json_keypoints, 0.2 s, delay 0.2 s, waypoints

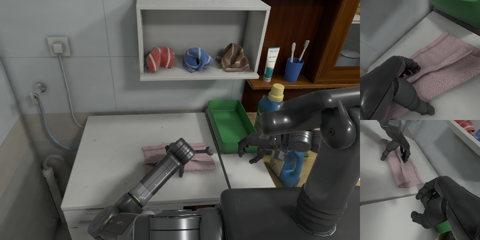R 480 -67 93, 16 19 -97, 65 72 25, 29, tips 15 25 124, 21 68 125, 4 69 125, -13 69 122, -27 71 109. L 527 182 22, 14 1 -99, -99 -7 -14, 90, tips 15 6 125, 21 -100 125, 4 -100 125, -13 -100 122, -27 -96 106. Base. Camera -252 249 786, 81 -7 -58, -6 -100 3
{"right": {"points": [460.3, -89.4, 209.6, 464.4, -84.6, 87.3, 495.8, -49.5, 99.4], "thumb": [15.2, 24.8, 124.1], "index": [21.1, 68.2, 125.1], "middle": [3.8, 68.6, 125.1], "ring": [-12.7, 68.8, 122.0], "little": [-27.5, 70.6, 109.5]}, "left": {"points": [510.4, 180.6, 140.6, 472.4, 178.2, 14.1, 581.3, 185.5, 29.3], "thumb": [14.8, 5.7, 124.5], "index": [20.9, -99.5, 125.2], "middle": [4.2, -99.5, 125.4], "ring": [-12.5, -100.2, 121.7], "little": [-27.2, -96.1, 106.4]}, "base": [0.0, 0.0, 0.000]}

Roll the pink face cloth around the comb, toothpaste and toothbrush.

{"right": {"points": [460.8, -89.7, 209.7, 463.8, -85.1, 87.4, 495.6, -49.9, 99.3], "thumb": [15.3, 24.9, 124.1], "index": [21.1, 68.4, 125.2], "middle": [3.8, 69.0, 125.2], "ring": [-12.8, 69.0, 122.1], "little": [-27.5, 70.9, 109.1]}, "left": {"points": [511.8, 181.1, 140.8, 480.5, 178.6, 15.9, 573.2, 185.0, 27.7], "thumb": [14.8, -5.2, 124.5], "index": [20.9, -87.5, 125.2], "middle": [4.2, -88.5, 125.4], "ring": [-12.6, -89.2, 121.7], "little": [-27.2, -85.1, 109.4]}, "base": [-0.2, -0.3, 0.000]}
